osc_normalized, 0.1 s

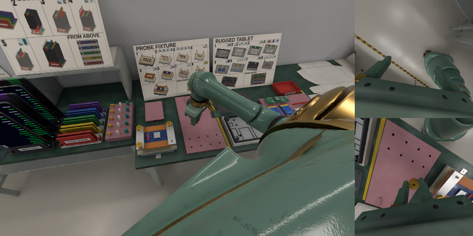R 352 -336 108, 0 0 -100, -21 98 0, 26. L 322 470 199, 0 0 -100, 0 -100 0, 110. Base. Head -38 53. Camera 113 -45 623, 47 -37 -80, -62 -79 0

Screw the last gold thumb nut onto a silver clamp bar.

[0.003, 0.109, 0.001, -0.002, 0.001, 0.248, 1.00, 0.000, 0.000, 0.000, 0.000, 0.000, 0.000, -1.00, 0.000, 0.000, 0.000, 0.000, 0.000]
